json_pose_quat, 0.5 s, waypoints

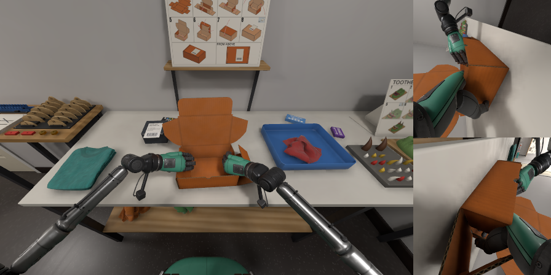R 499 -113 32, 83 -10 -54, 7 99 -9, 13, tips 15 30 125, 21 62 125, 4 54 125, -13 52 121, -28 54 109. L 481 108 27, 61 -9 -79, 6 100 -6, 44, tips 16 -31 122, 22 -91 126, 4 -87 125, -12 -87 122, -27 -88 109. Base. Head 0 38. Camera 123 0 535, 73 0 -69, 0 -100 0
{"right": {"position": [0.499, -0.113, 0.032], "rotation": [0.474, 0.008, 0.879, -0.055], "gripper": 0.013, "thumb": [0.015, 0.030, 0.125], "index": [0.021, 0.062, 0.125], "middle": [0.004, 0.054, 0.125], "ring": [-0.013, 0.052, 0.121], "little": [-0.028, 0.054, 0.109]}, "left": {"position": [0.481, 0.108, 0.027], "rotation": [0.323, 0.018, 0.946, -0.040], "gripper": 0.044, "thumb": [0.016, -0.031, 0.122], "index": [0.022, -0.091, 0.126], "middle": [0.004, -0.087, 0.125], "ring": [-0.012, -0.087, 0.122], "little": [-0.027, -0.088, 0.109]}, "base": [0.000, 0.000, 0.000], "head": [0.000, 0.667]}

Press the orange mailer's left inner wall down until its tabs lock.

{"right": {"position": [0.501, -0.114, 0.026], "rotation": [0.485, 0.006, 0.873, -0.053], "gripper": 0.000, "thumb": [0.019, 0.066, 0.109], "index": [0.020, 0.044, 0.118], "middle": [0.005, 0.043, 0.119], "ring": [-0.012, 0.048, 0.119], "little": [-0.028, 0.056, 0.109]}, "left": {"position": [0.482, 0.109, 0.018], "rotation": [0.332, 0.023, 0.942, -0.045], "gripper": 0.028, "thumb": [0.017, -0.040, 0.119], "index": [0.022, -0.087, 0.126], "middle": [0.004, -0.086, 0.125], "ring": [-0.013, -0.087, 0.122]}, "head": [0.001, 0.665]}
